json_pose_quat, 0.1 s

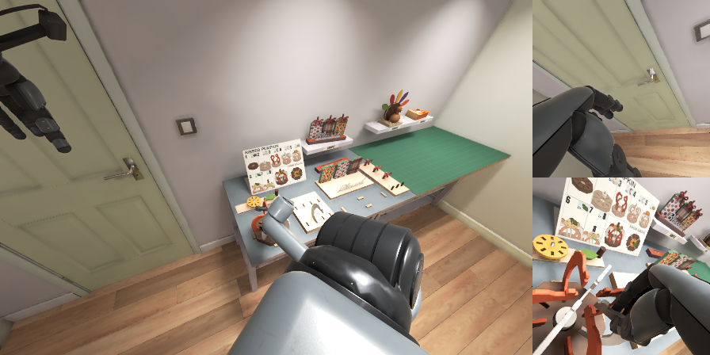R 337 -520 146, 2 -4 -100, 29 -96 4, 4, tips 17 36 123, 24 57 125, 6 56 125, -14 43 56. L 588 -79 661, 0 0 -100, -100 0 0, 96, tips 17 13 122, 29 -106 123, 6 -107 125, -18 -107 121. Camera 100 -69 813, 44 -62 -65, -81 -59 0
{"right": {"position": [0.337, -0.520, 0.146], "rotation": [0.020, 0.989, 0.145, 0.005], "gripper": 0.004, "thumb": [0.017, 0.036, 0.123], "index": [0.024, 0.057, 0.125], "middle": [0.006, 0.056, 0.125], "ring": [-0.014, 0.043, 0.056]}, "left": {"position": [0.588, -0.079, 0.661], "rotation": [0.000, -0.707, 0.707, 0.000], "gripper": 0.096, "thumb": [0.017, 0.013, 0.122], "index": [0.029, -0.106, 0.123], "middle": [0.006, -0.107, 0.125], "ring": [-0.018, -0.107, 0.121]}}

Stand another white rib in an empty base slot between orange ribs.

{"right": {"position": [0.335, -0.523, 0.160], "rotation": [0.020, 0.990, 0.138, 0.005], "thumb": [0.017, 0.037, 0.122], "index": [0.024, 0.058, 0.124], "middle": [0.006, 0.057, 0.124], "ring": [-0.013, 0.043, 0.057]}}
